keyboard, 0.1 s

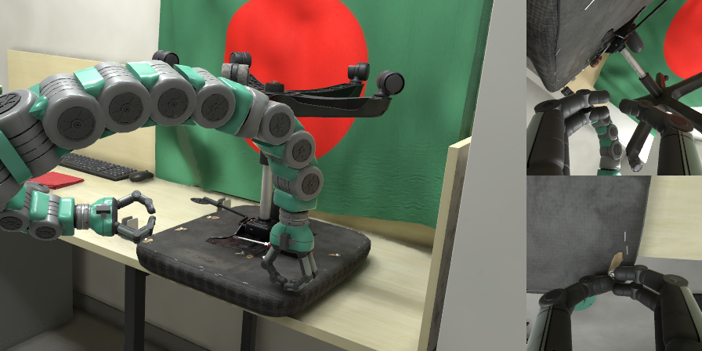R 88 521 1104, 0 100 0, 89 0 -45, 0, tips 0 -10 128, 12 8 129, -12 4 129. L -223 439 1271, 98 -1 22, -16 -70 70, 11, tips 0 15 130, 12 -13 131, -12 -14 131. Camera 591, 2 25 97, 100 -7 0

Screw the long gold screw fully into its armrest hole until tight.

R> a1 w1 e12 L> x1
